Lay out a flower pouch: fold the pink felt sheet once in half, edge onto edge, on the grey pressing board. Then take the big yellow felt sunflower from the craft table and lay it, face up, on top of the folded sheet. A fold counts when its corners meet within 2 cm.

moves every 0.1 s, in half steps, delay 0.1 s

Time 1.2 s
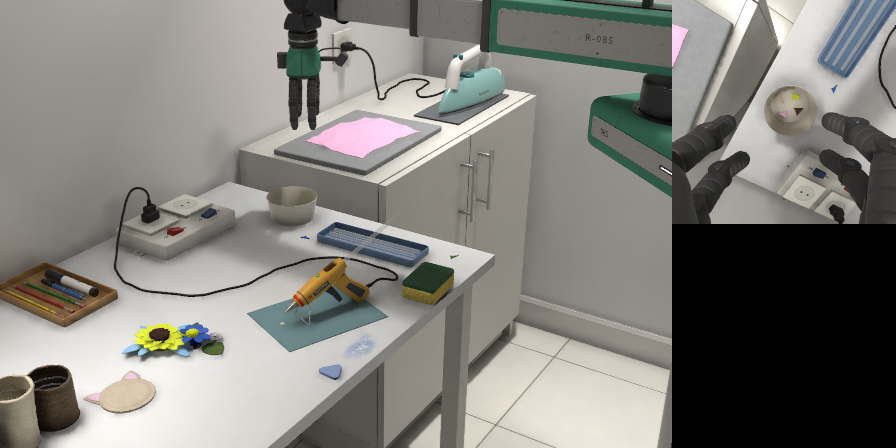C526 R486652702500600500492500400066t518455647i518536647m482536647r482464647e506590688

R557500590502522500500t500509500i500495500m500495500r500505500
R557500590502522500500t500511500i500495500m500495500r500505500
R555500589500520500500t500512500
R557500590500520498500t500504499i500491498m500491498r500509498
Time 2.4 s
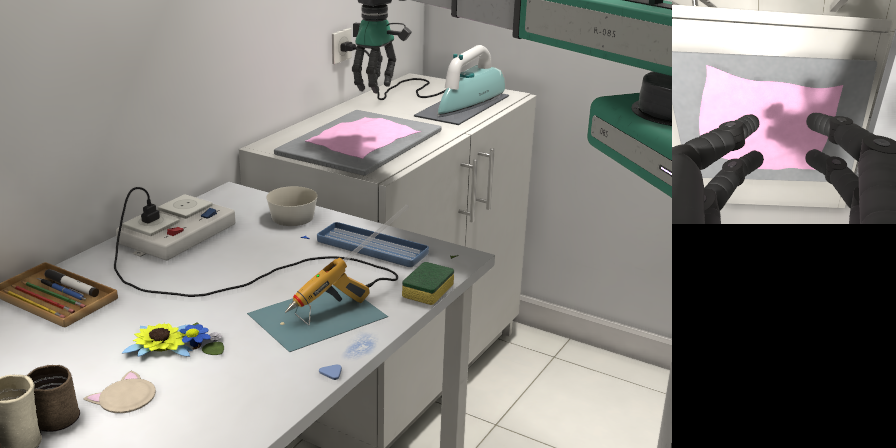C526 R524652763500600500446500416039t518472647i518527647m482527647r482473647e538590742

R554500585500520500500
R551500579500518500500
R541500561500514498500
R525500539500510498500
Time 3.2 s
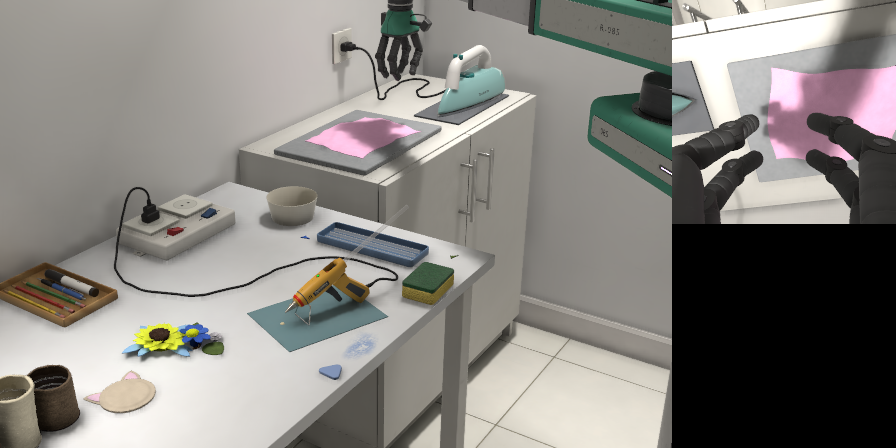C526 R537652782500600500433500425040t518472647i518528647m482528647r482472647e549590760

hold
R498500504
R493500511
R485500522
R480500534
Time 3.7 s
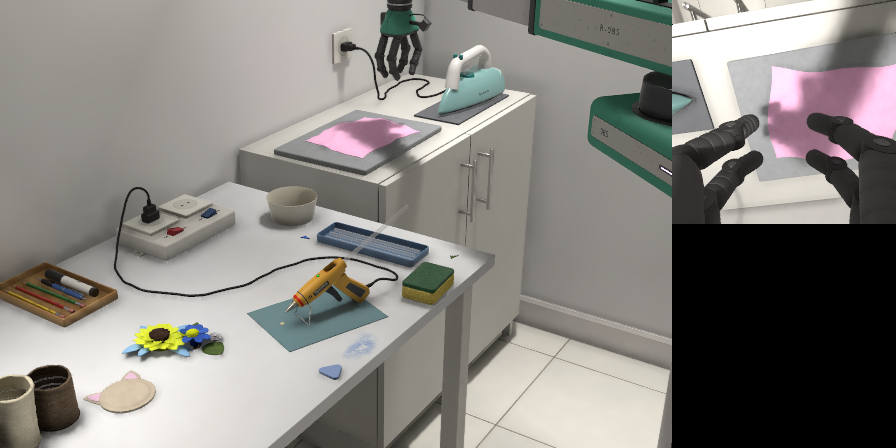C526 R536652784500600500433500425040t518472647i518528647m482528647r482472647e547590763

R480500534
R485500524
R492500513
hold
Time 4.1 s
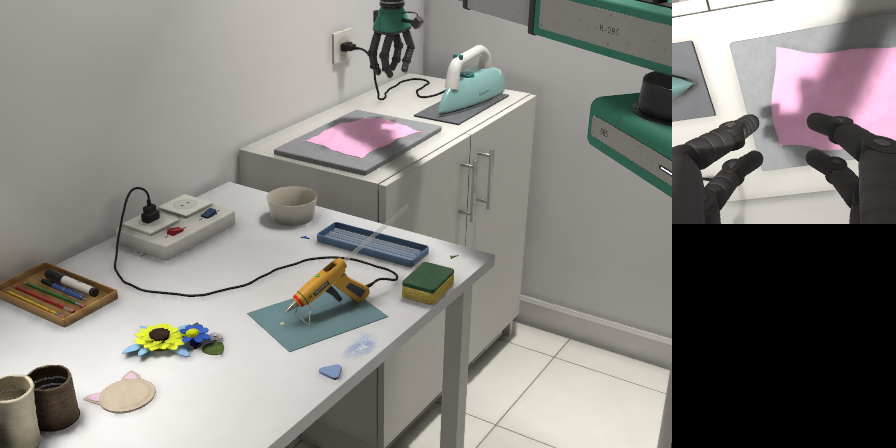C526 R532652790500600500433500425040t518472647i518528647m482528647r482472647e544590768

hold
R500500500
R500504500
R500514500e500514502
R500530500e500530502
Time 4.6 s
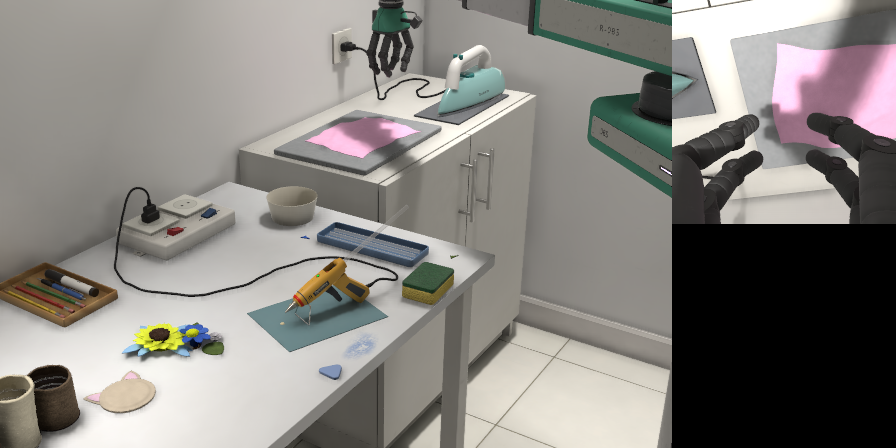C526 R532652790500600500433500425040t518472647i518528647m482528647r482472647e544591768

R500544500e500540502
R500554500e500544502
R500558500e500544502
R500558500e500542502
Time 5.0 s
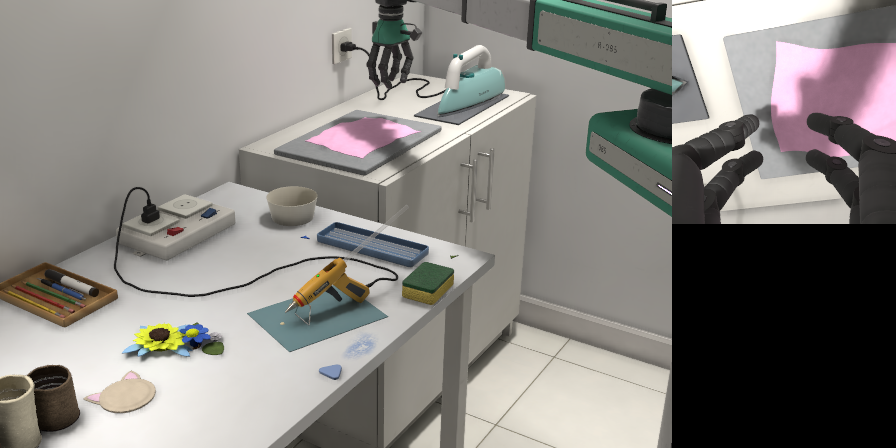C526 R532660790500600500433500425040t518472647i518528647m482528647r482472647e544599768

R500558500e500542502
R500558500e500542502
R500556500e500542502
R500556500e500542502
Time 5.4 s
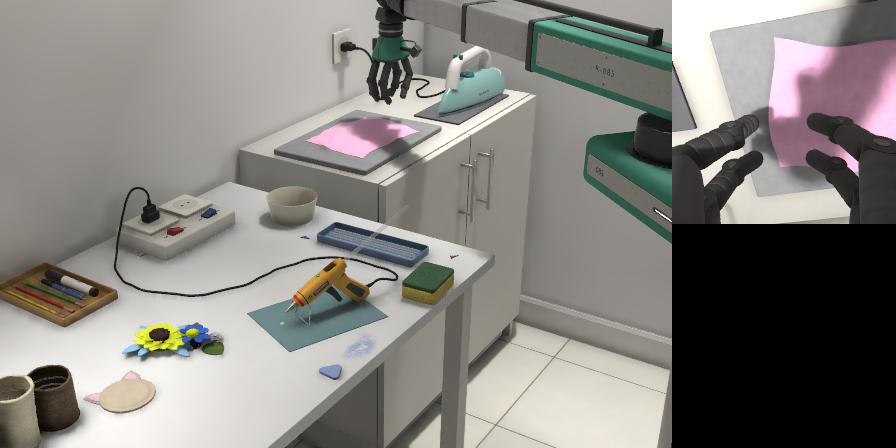C526 R532671790500600500433500425040t518472647i518528647m482528647r482472647e544611768

R500554500e498542502
R500550500e498542502
R500538500e500538502
R500520500
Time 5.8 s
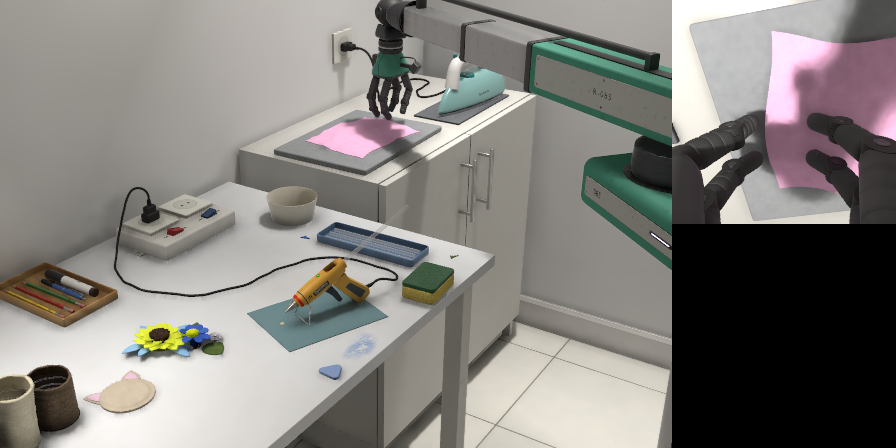C526 R532681790500600500433500425040t518472647i518528647m482528647r482472647e544621768

hold
hold
hold
hold
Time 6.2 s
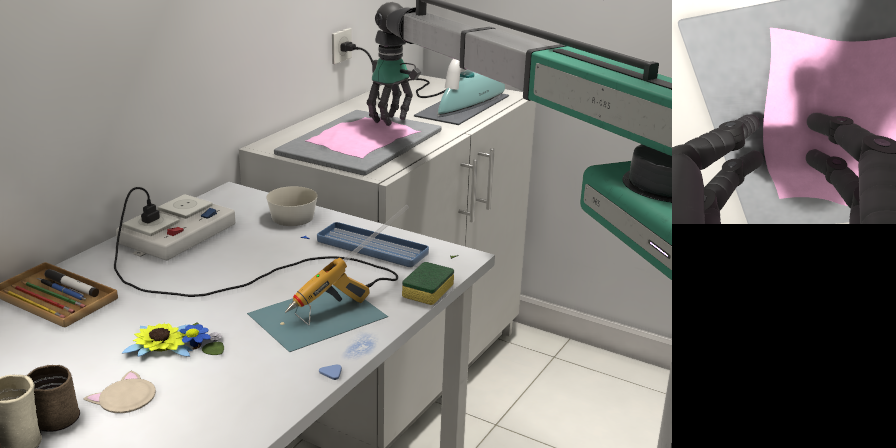C526 R532683790500600500433500425040t518472647i518528647m482528647r482472647e544621768

hold
R500502500
R500504500
R500506500
R500506500
R500506500
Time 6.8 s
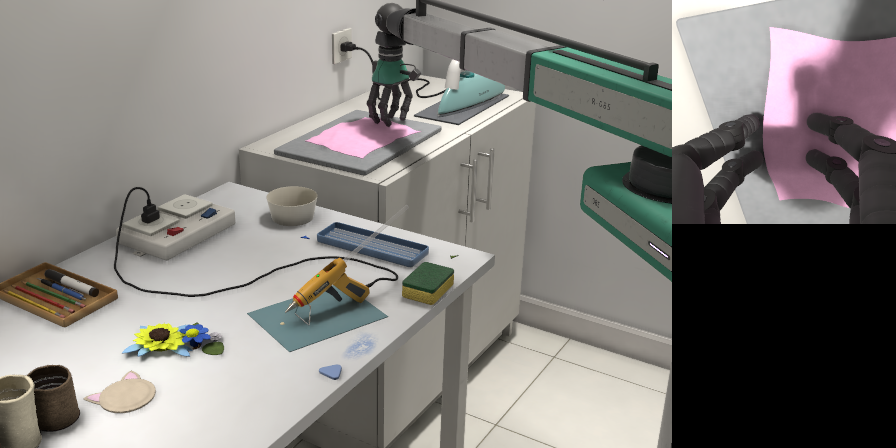C526 R532684790500600500433500425040t518472647i518528647m482528647r482472647e544622768

R500508500
R500508500
R500508500
R500508500
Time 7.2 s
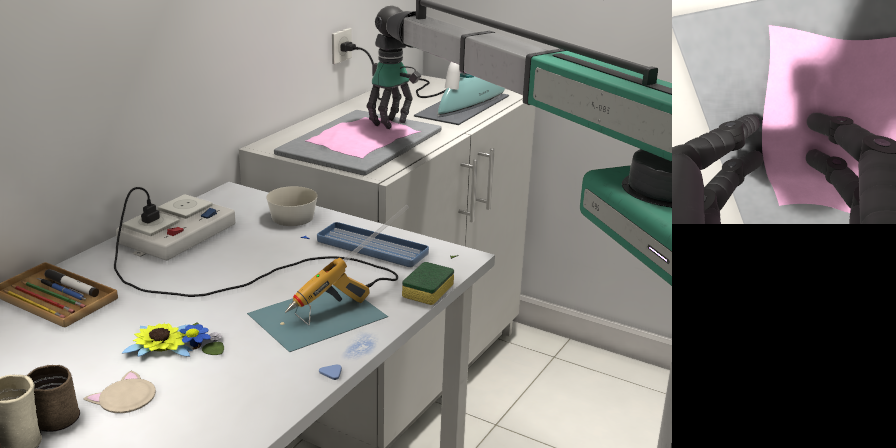C526 R532685790500600500433500425039t518472647i518527647m482527647r482472647e544624768

R500512502i500501500m500501500
R500500502e500498498
Ri500502501m500502501
hold
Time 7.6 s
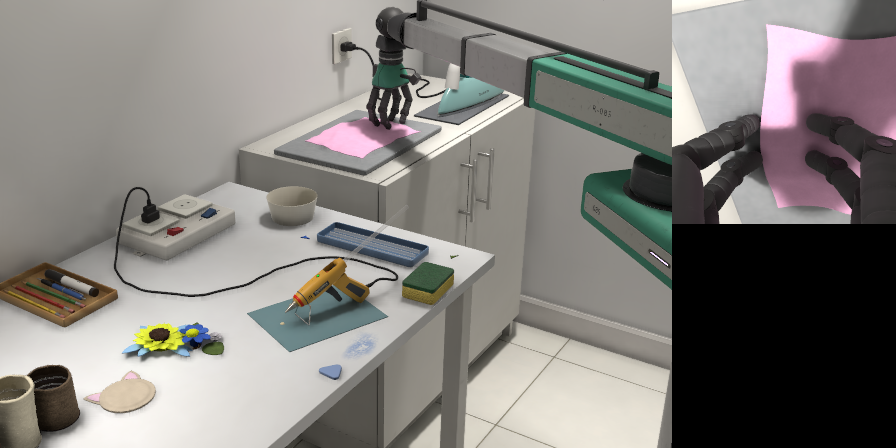C526 R532686790499600500433500425039t518472646i518527646m482527646r482472646e544624769

Ri500502501m500502501r500499500
hold
Rt500505500i500496501m500496501r500505500
hold
Rt500505500m500496500
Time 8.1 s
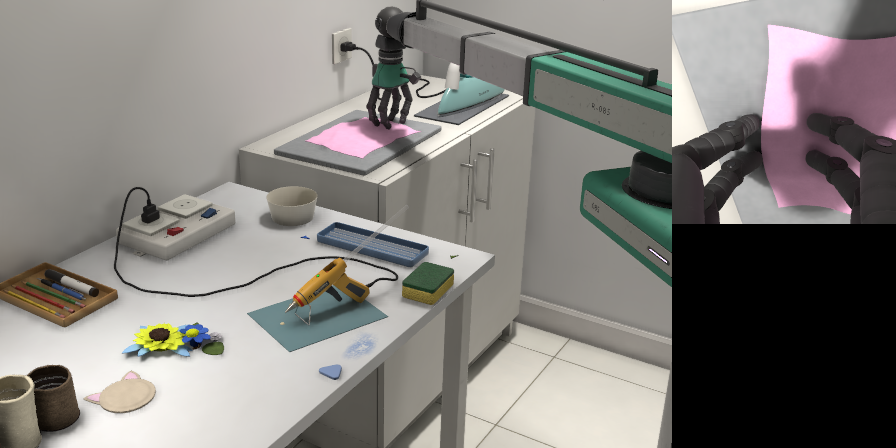C526 R531685790499600500433499425036t518474647i518526646m482526646r482474647e544624769

Rt500505500i500495500m500495500r500505500
Rt500505500i500495500m500495500r500505500
Rt500505500i500495500m500495500r500505500
Rt500505500i500495500m500495500r500506500
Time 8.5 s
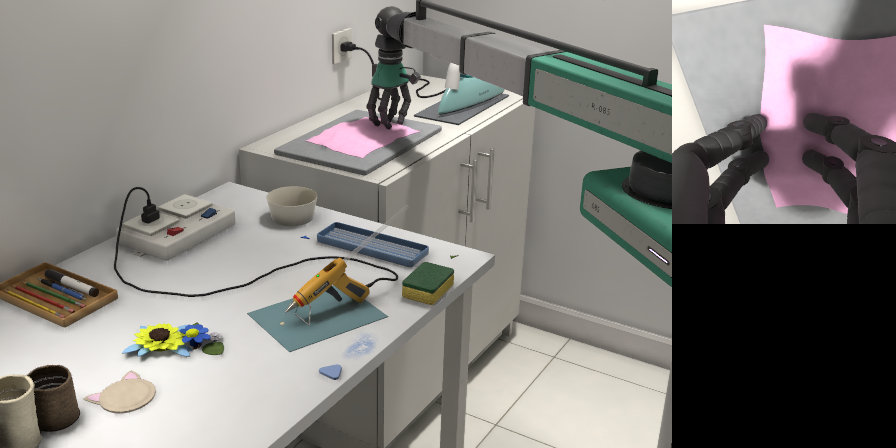C526 R531685790499600499434499425027t518480647i518523647m482523647r482479647e544624769

Rt500505500i500495500m500495500r500506500
Rt500505500i500495500m500495500r500506500
Rt500505500i500495500m500495500r500506500
Rt500505500i500495500m500495500r500506500
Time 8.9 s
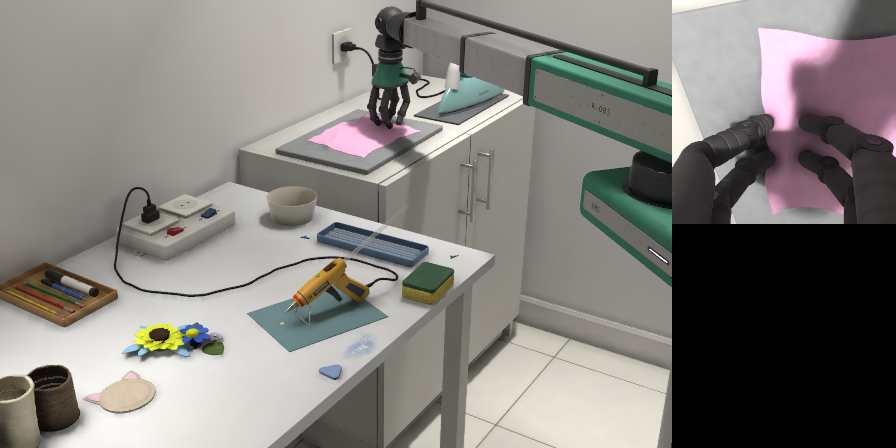C526 R531685790499600500434499425019t518485647i518520647m482520647r482485647e544624769

Rt500505500i500495500m500495500r500506499
Rt500505500i500495500m500495500r500507499
Rt500505500i500495500m500495500r500506500
Rt500505500i500495500m500495500r500505500
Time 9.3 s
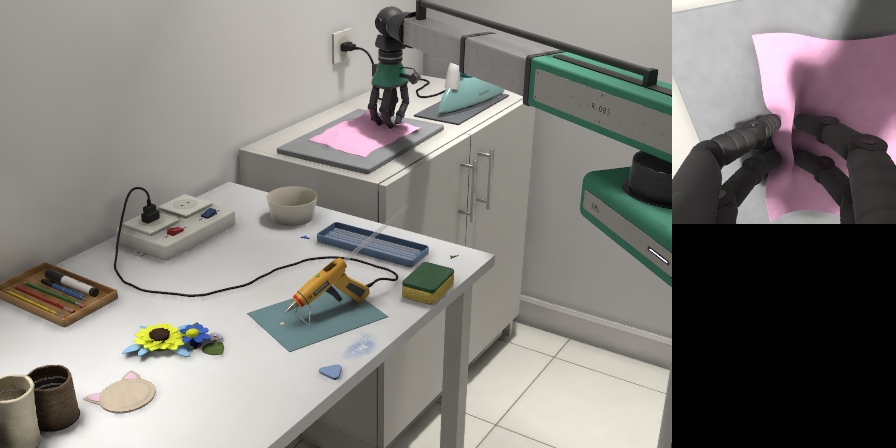C526 R531685790499600500434499425009t518491647i518516647m482516647r482491647e544624768

Rt500505500i500495500m500495500r500506500
Rt500506500i500494500m500497500r500507499
Rt500506497i500491497m500491497r500510496
Rt500518490i500474487m500473487r500527484
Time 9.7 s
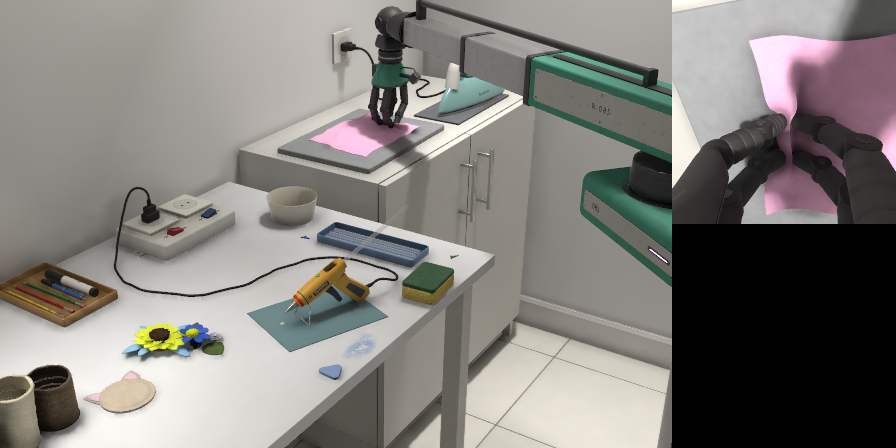C526 R531685790499600500433499425002t518496648i518514647m482515647r482494648e544624768

Rt500527481i500460474m500459474r500539470
Rt500530479i500457470m500456470r500542466
Rm500458471
Ri500457471
Rr500541467
hold
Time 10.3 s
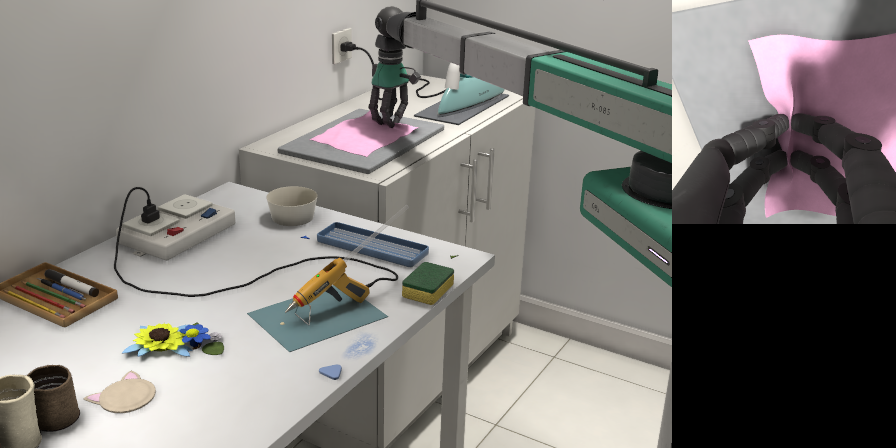C526 R531685790499600500434500425000t518498646i518513646m482512646r482497647e544624768

R500502502502500496500
R500502502509500491500
R498500500516500486500
R496496498521500480500
R495492495525500477500
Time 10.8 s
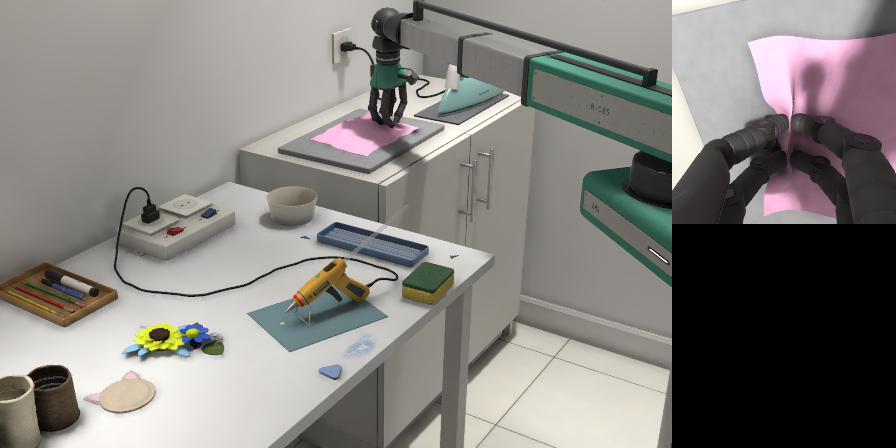C526 R531685790506599508434510426000t518498646i518513646m482512646r482497647e539624762

R493486493527500475500
R489478489527500475500
R488474486527500475500
R484470484527500475500
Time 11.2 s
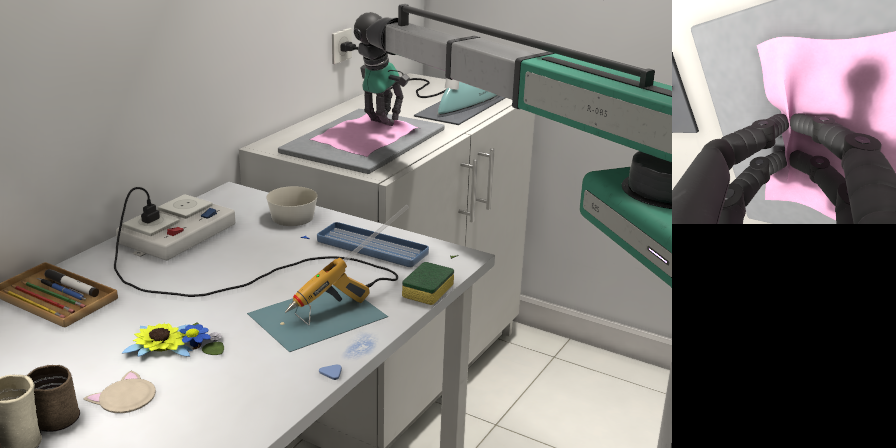C526 R530681788524593527438536430000t518498646i518513646m482512646r482497647e528624750

R480466479525500475500
R477462473525500477500
R472460468527500477500
R464456461525500477500
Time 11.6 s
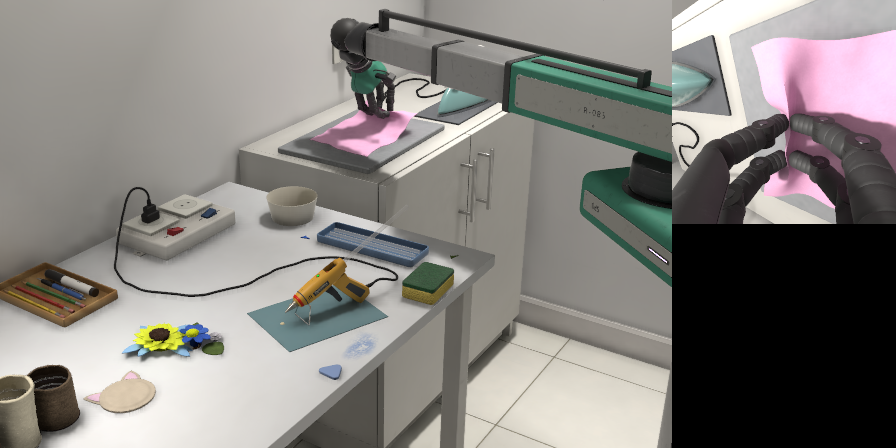C526 R526674785538582543446557438000t518497646i518512646m482511646r482496647e519624739

R458456452523500479500m500459472
R452460446520500482500
R447468443516500486500
R445480441509502491500
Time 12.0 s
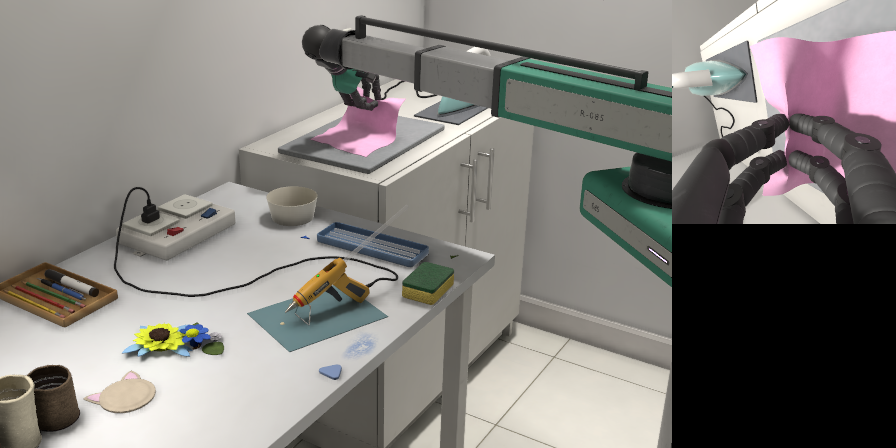C526 R516664773550565557457576451000t518497646i518512646m482511646r482496647e502624720

R445494439
R447508441496500503500
R450520446489500509500
R461524457489500511500
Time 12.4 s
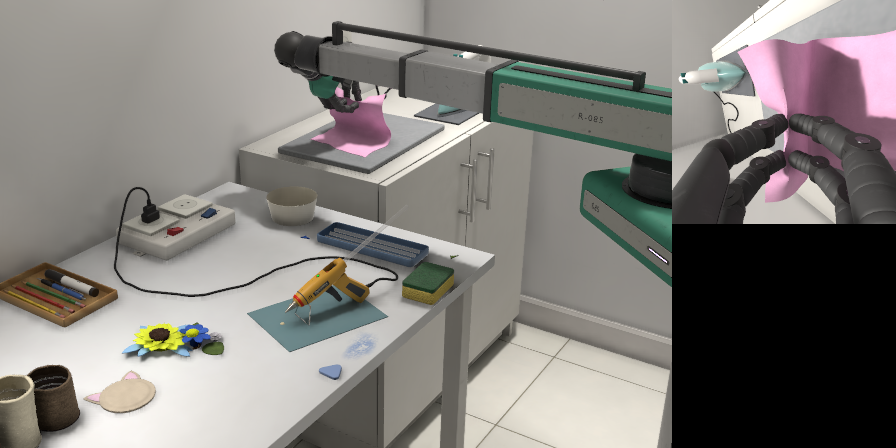C526 R506663762552563558458577452000t518497646i518512646m482511646r482496647e493624711

R475520473489500509500
R488514486491500505500
R495508495
R498502498500500502500
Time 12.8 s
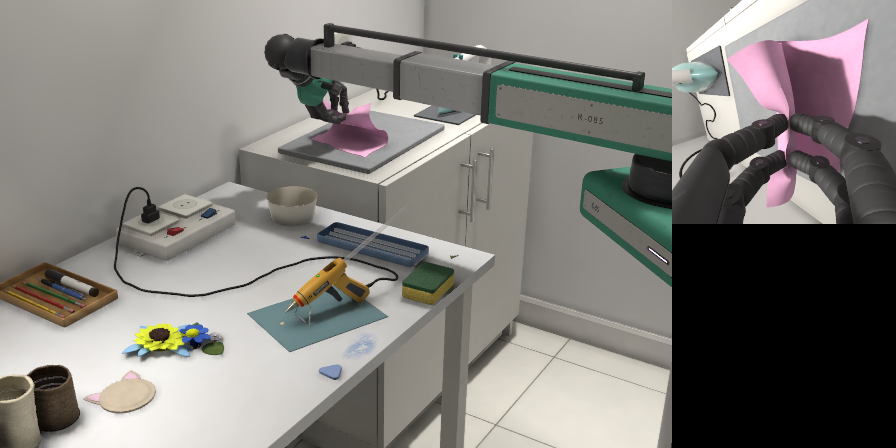C526 R499667755548571552454571447000t518497646i518512646m482511646r482496647e490624707

R500500500
hold
hold
R500506500
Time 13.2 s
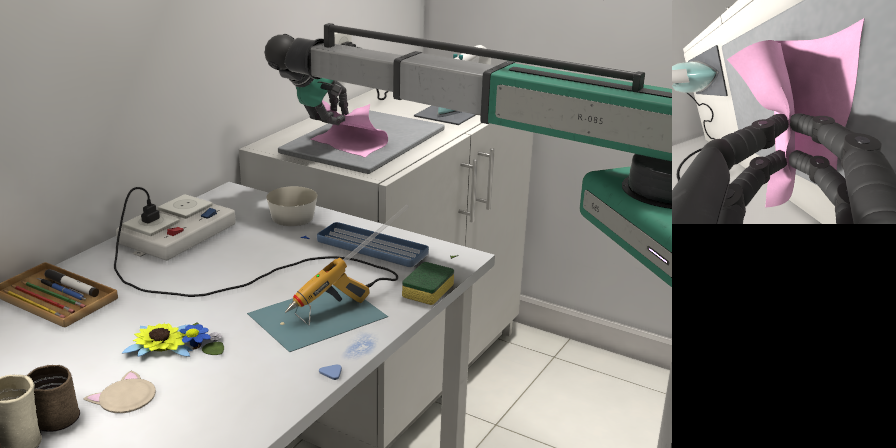C526 R499668755547571552453571447000t518497646i518512646m482511646r482496647e490624707

R500518500e500518500
R500534500e502532500
R500546500e502542502
R500550500e502544502
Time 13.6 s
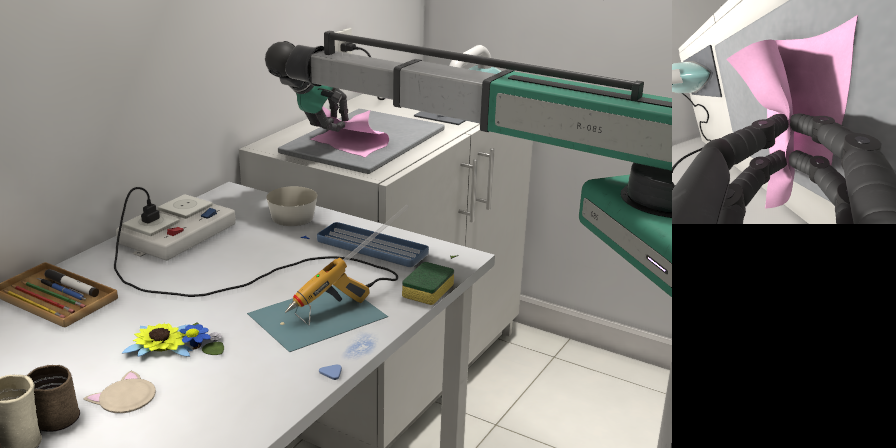C526 R499674755547571552453570447000t518497646i518512646m482511646r482496647e490630707

R500546500e500544500
R500534500e500536500
hold
hold
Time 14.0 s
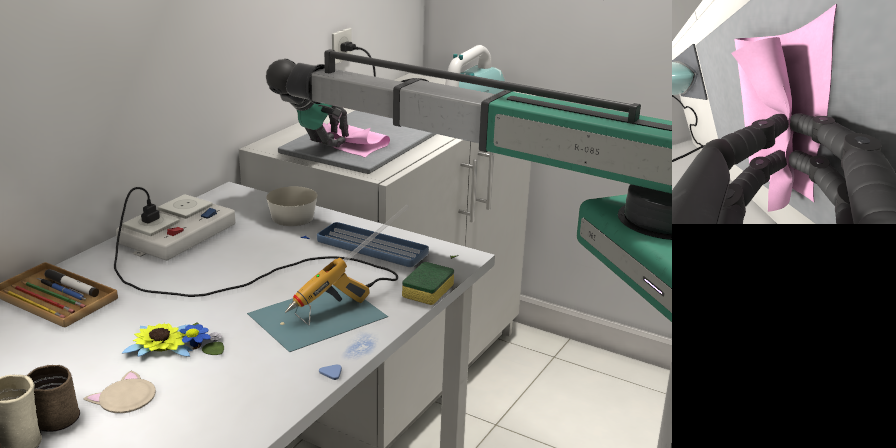C526 R499681755547571552453571447000t518497646i518512646m482511646r482496647e490638707

hold
R500500500
hold
Rt500529479i500458472
R498500498t500520486i500467481m500468481r500530478
R495500495t500501496i500488495m500489495r500507494
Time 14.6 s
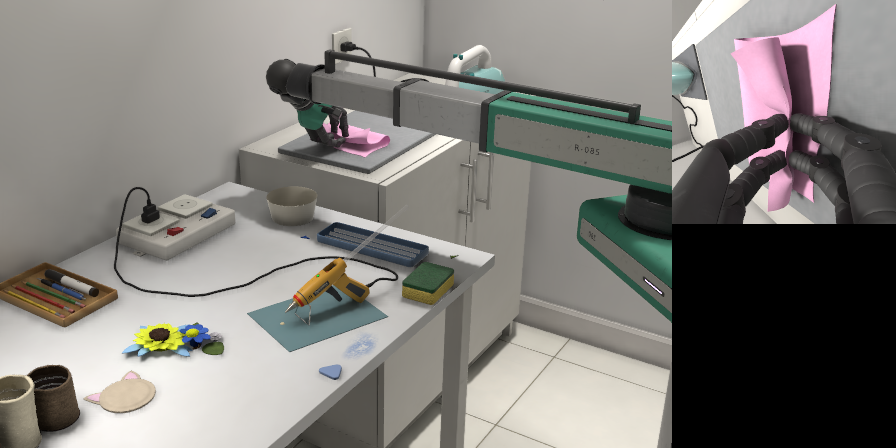C526 R499681755547571552453570447000t518497646i518512646m482511646r482496647e490637707

R491500491t500487500i500504501m500505501r500488500
R488500486t500485500i500508501m500508501r500485500
R486500484t500486501i500510502m500510502r500485500
R486500484t500494501i500506501m500506501r500492501
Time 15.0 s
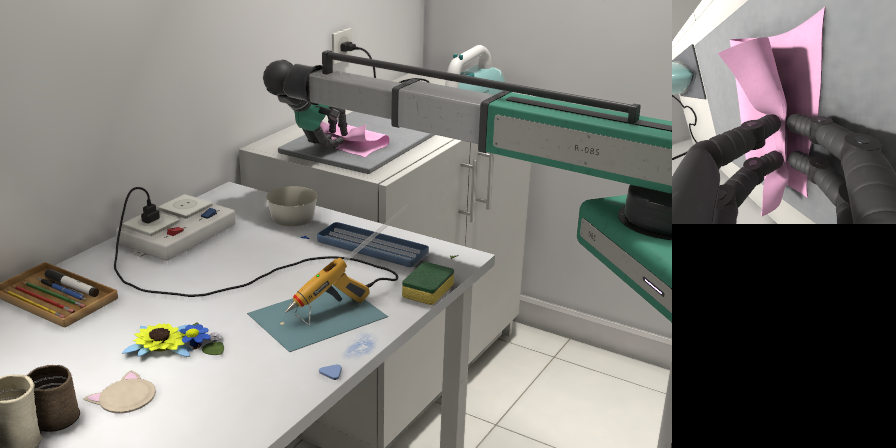C526 R497681752547571552453571447014t518484646i518515646m482515646r482486646e488637705

R484500482t500499500m500502500r500498500
R484500482t500502500
R484500484m500499500
R486500486r500501500
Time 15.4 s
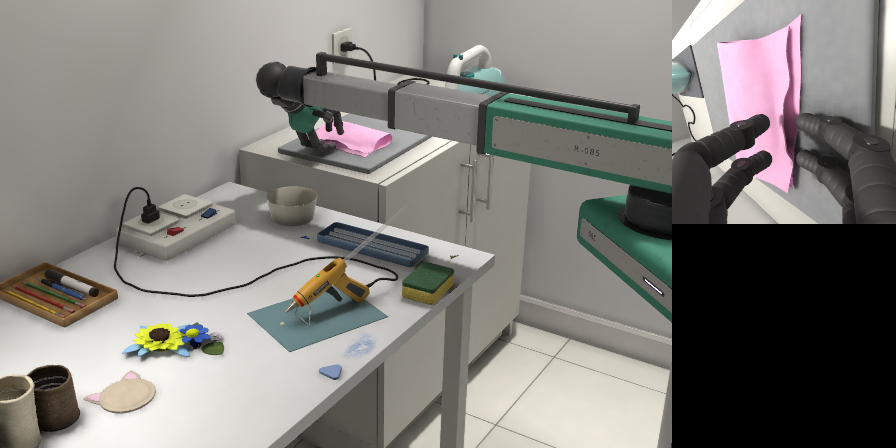C526 R494681748547571553453571447021t518482646i518518647m482519646r482481646e485637701

R491500489
R497500494
R498500498
hold
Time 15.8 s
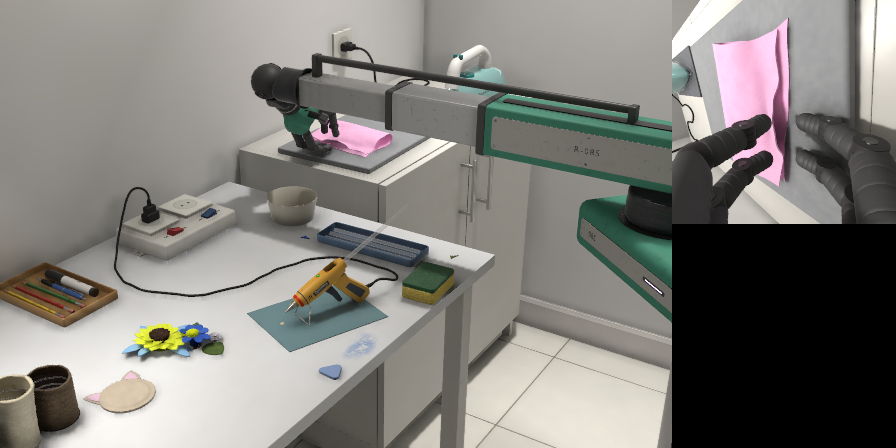C526 R492681746547571553453571447020t518482646i518518647m482518647r482482646e483637700

hold
hold
R500492500e500492500
R500476500e500476500
R500460500e500462500
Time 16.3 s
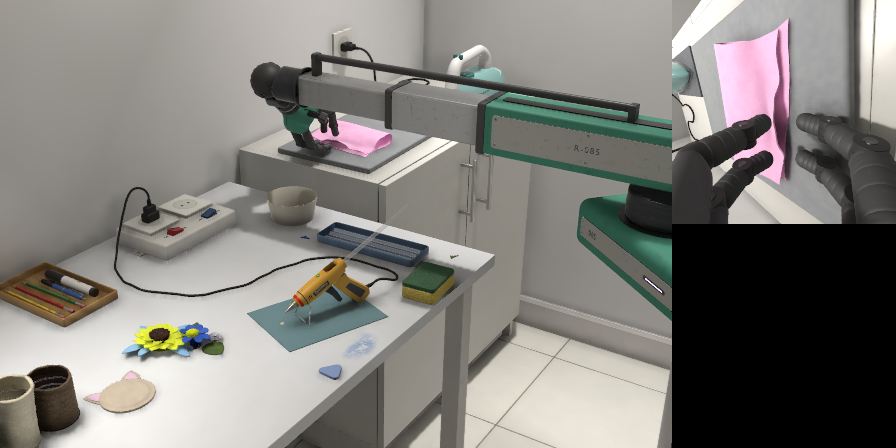C526 R492679746547571552453571447020t518482646i518518647m482518647r482482646e483635700

R500448500e498456498
R500442500e497456496
R500446500e498456498
R500450500e500458500
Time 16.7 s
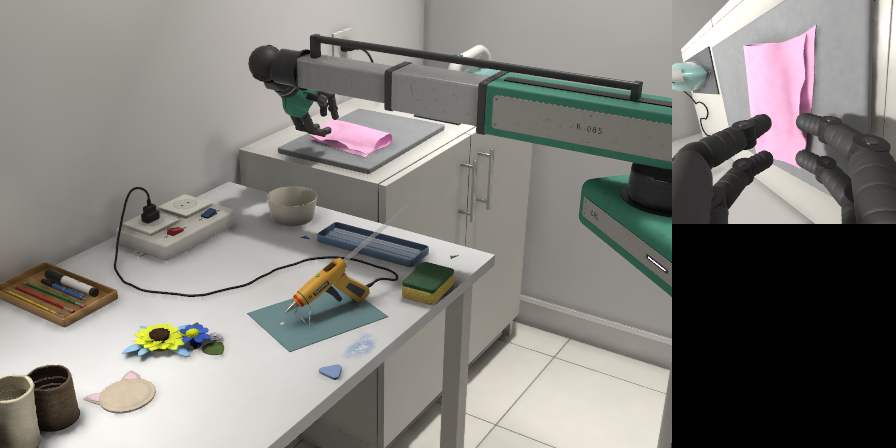C526 R492669746548569553454572448020t518482646i518518647m482518647r482482646e483628700

R500450500e500458500
R500456500e502458502
R500468500e503462504
hold
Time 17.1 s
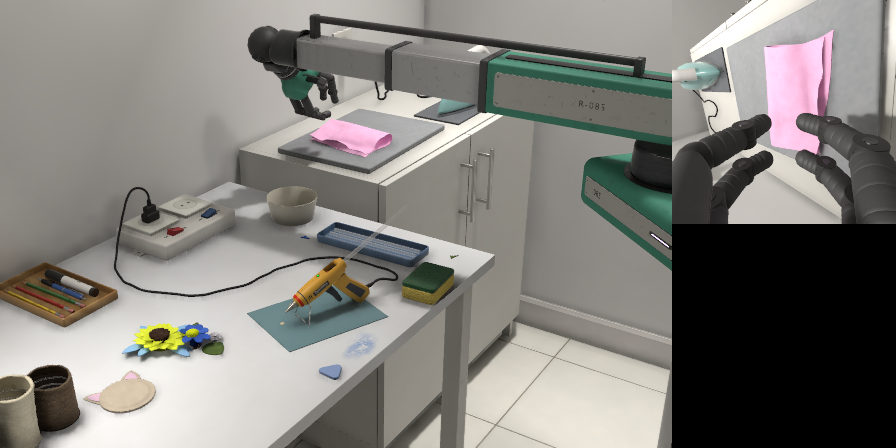C526 R492659746547571553453571447020t518482646i518518647m482518647r482482646e483616700

hold
R498504498t500499500m500501500r500499500
R495502489498498500500t500490500i500509500m500509500r500491500
R491504473496496500500t500482500i500517500m500518500r500482500
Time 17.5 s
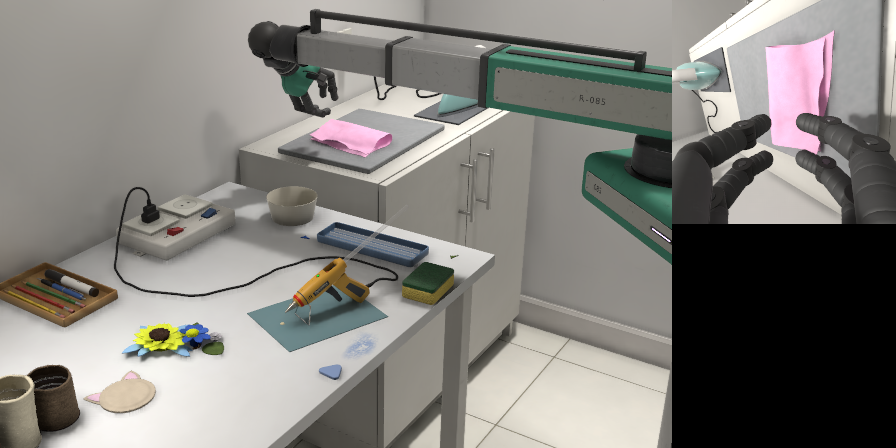C526 R491659745547571552454570446023t518480647i518520647m482519647r482480647e483615699

R482510447492496501500t500476500i500525500m500525500r500475500
R473514426488494503500t500474500i500528500m500528500r500472500
R467516411486490502500t500475500i500526500m500526500r500474500
R463516405484490502500
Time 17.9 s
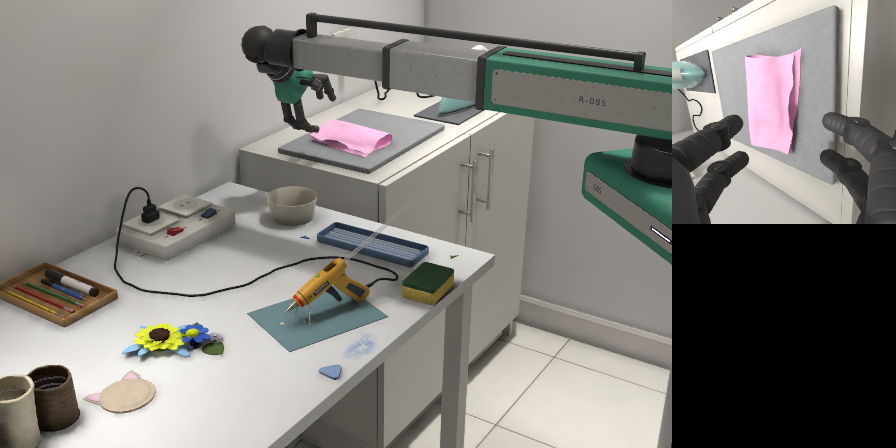C526 R487661733544575549455566440075t518454647i518545647m482545647r482455647e481615692

R464518403484490502500
R464518401483490504500
R464516399485490504500
R464516401485490504500
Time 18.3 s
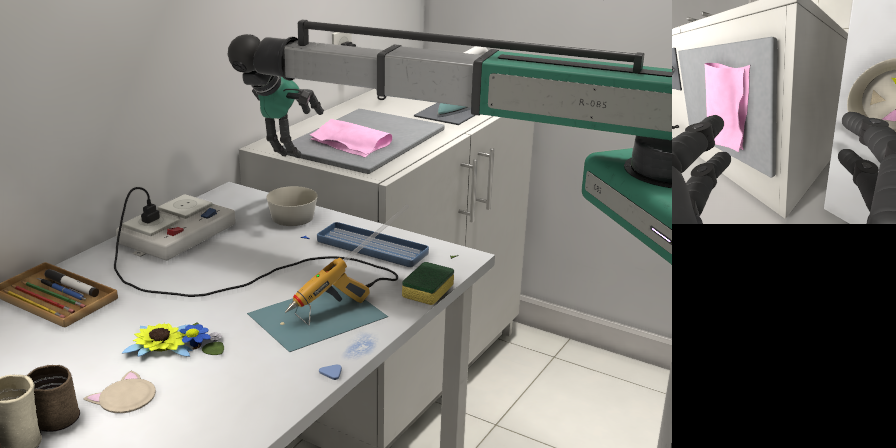C526 R479665711539581543459557429100t518441647i518558647m482558647r482442647e478615675

R464516403483490504500
R464516403483488504500
R464514403485488504500
R464514401485490504500
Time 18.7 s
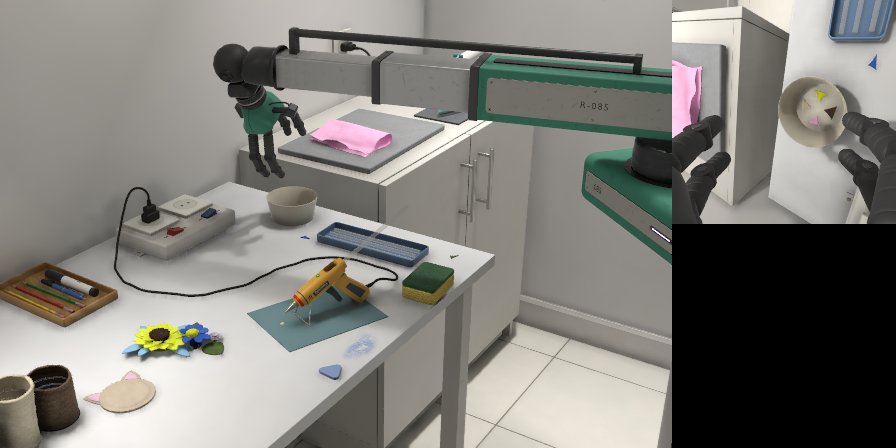C526 R469669686532587536465547419101t518441647i518558647m482558647r482442647e473615655

R464514401485490504500
R464512403485488504500
R464512403485488504500
R464512401485488506500
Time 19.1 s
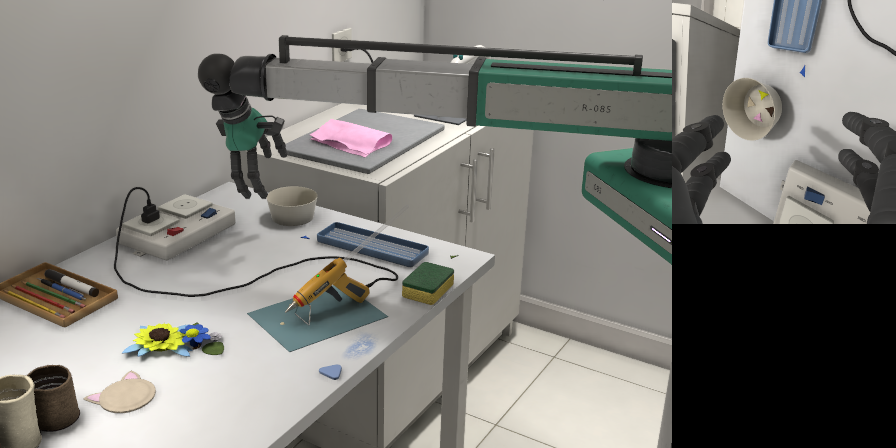C526 R461672663527592529472537411101t518441647i518558647m482558647r482442647e469615639

R464510401487488506500
R464510401487488506500
R462510403485488506500
R464508403487488506500
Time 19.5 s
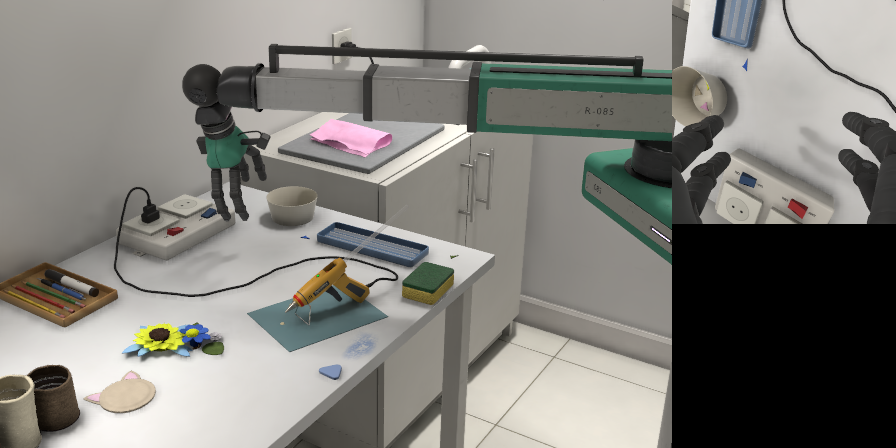C526 R454674644521595523478528406101t518441647i518558647m482558647r482442647e466615627

R464508401487488506500
R464506401487488506500
R464506403487486506500
R464506401487486508500
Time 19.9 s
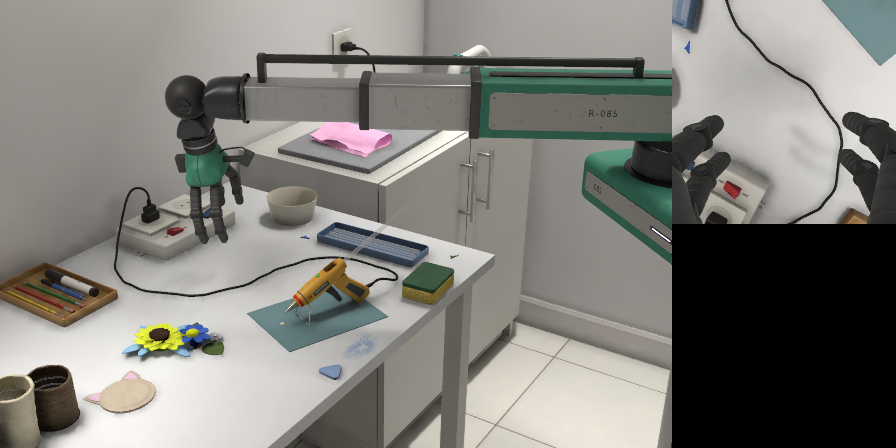C526 R444676619513598515487517402101t518441647i518558647m482558647r482442647e461615608

R462504401487488508500
R462504401489488507500
R464504401489486509500
R466504403489486509500
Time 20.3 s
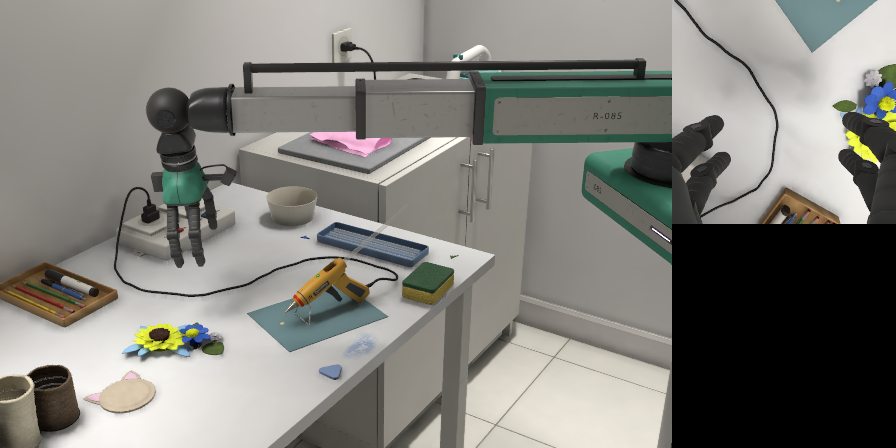C526 R437676599507599509495509401101t518441647i518558647m482558647r482442647e458615596

R467502409489488509500
R468502417489490507500
R477500441493492505500
R486500466496494503500
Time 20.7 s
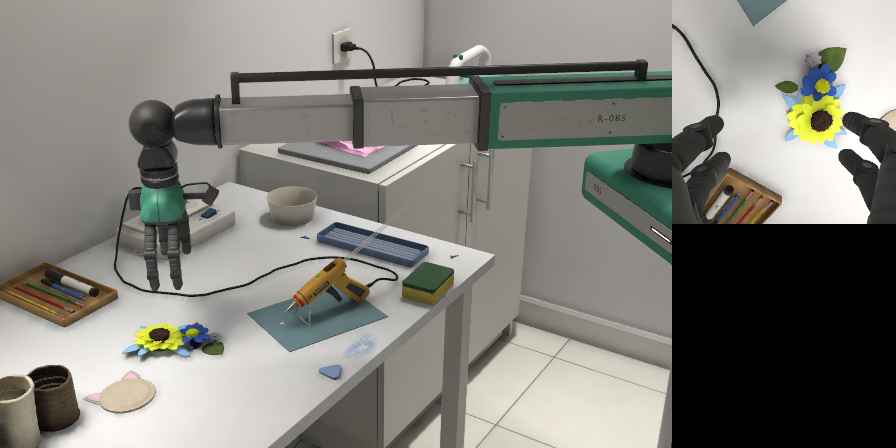C526 R429677579501600501504501400101t518441647i518558647m482558647r482442647e453615580

R496500483
hold
R500500500
hold
hold
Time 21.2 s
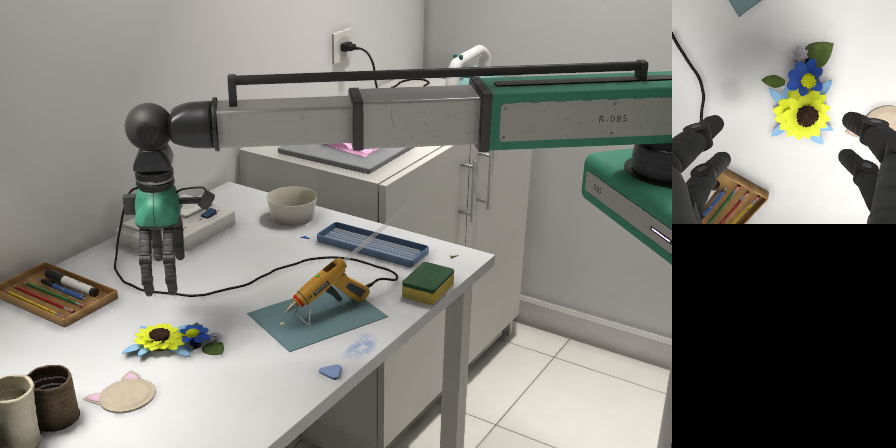C526 R428677576500600500506500400101t518441647i518558647m482558647r482442647e453615578

R497500494
R494500487
R487500476
R484500468500502500500
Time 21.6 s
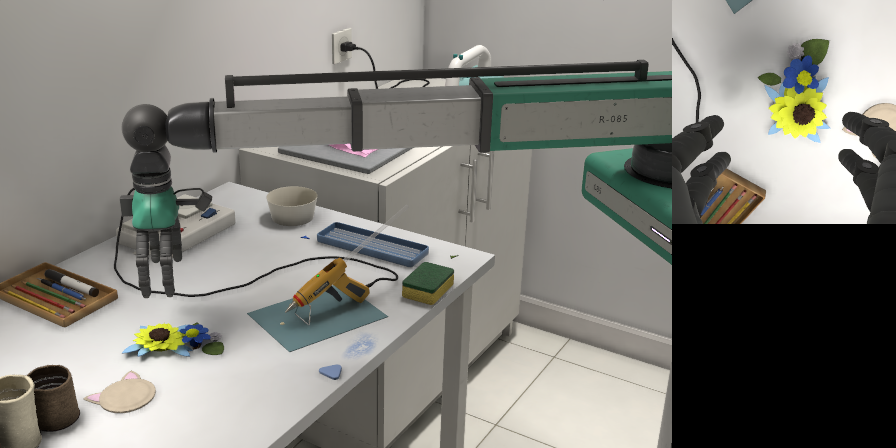C526 R427677574500600500506500400101t518441647i518558647m482558647r482442647e453615577

R485500472
R492500481
R497500492
hold
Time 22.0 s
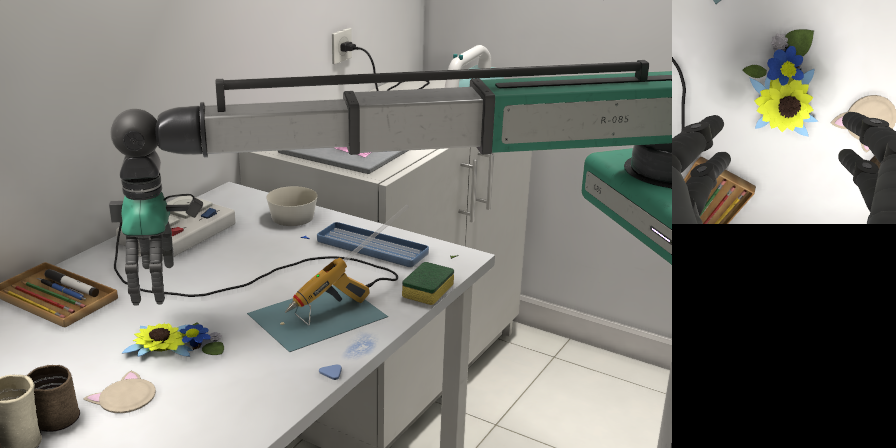C526 R425677569500600500505500400101t518441647i518558647m482558647r482442647e450615572

hold
hold
R500508500e502508500
R500524500e500524500
R500540500e500538500
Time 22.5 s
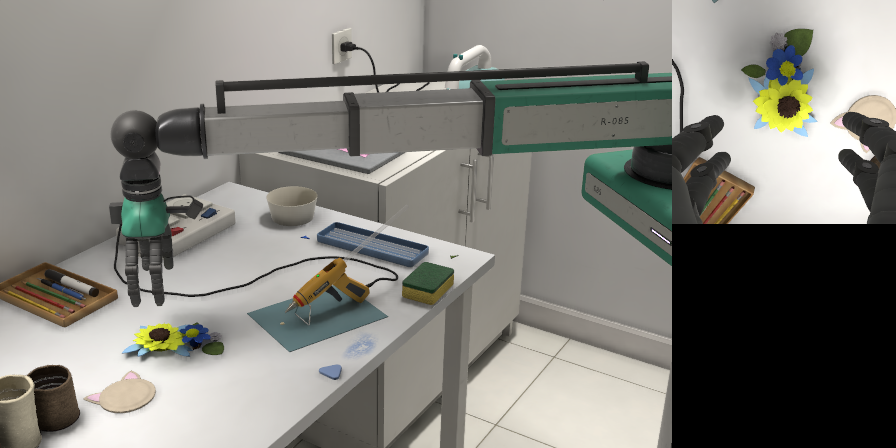C526 R425678569500600500505500400101t518441647i518558647m482558647r482442647e450616572

R500552500e500544500
R500556500e500544500
R500556500e500544500
R500556500e500542500
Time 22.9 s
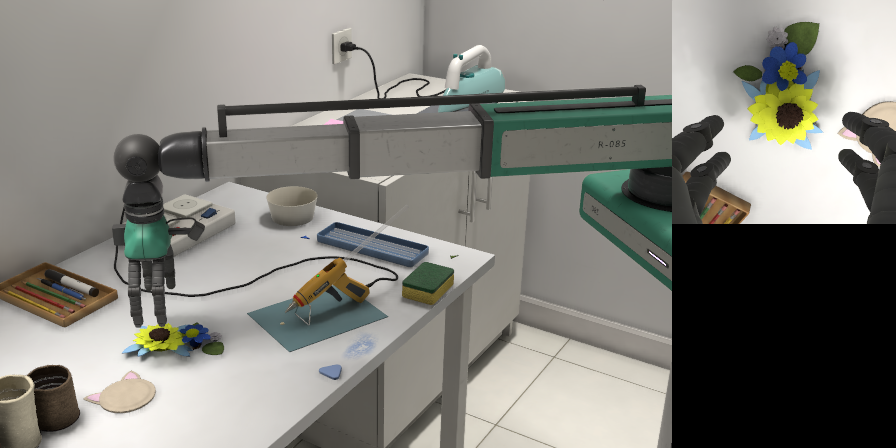C526 R425689569500600500505500400101t518441647i518558647m482558647r482442647e450628572

R500556500e500542500
R500550500e500542500
R500538500e500538500
hold
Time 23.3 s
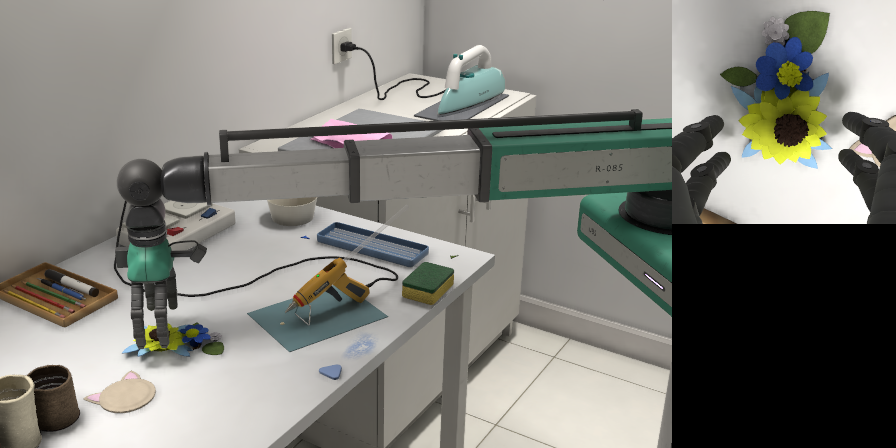C526 R425698569500600500505500400101t518441647i518558647m482558647r482442647e450635572

hold
R500498500
hold
hold
R500502500
